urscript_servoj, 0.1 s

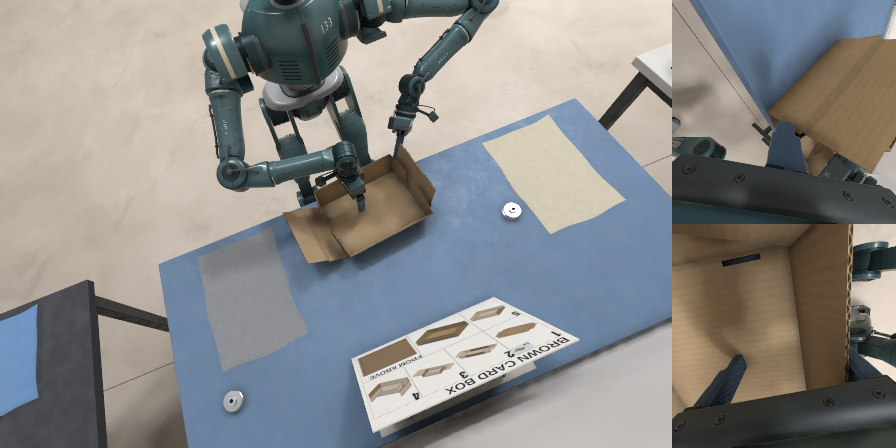R joints 65 20 -83 100 -116 91 160, 415 -28 792, 5 1 -100, -99 -12 -5, 100. L joints 75 71 -107 139 29 -39 -39, 370 152 839, 51 -47 -72, 54 -48 69, 0. Torso joints 343. Base. Camera 945 -194 1776, -43 7 -90, 40 91 -11
servoj([1.1398, 0.3573, -1.4441, 1.7388, -2.0176, 1.5848, 2.7933]) # right
rq_move(23) # right
servoj([1.3065, 1.2437, -1.8732, 2.4255, 0.5007, -0.6798, -0.6863]) # left
rq_move(255) # left
set_torso([0.343])
set_base([0.000, 0.000, 0.0000])

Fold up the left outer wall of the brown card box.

servoj([1.1262, 0.3512, -1.4496, 1.7061, -1.9860, 1.5889, 2.7711]) # right
rq_move(24) # right
servoj([1.3073, 1.2382, -1.8675, 2.4229, 0.4965, -0.6769, -0.6809]) # left
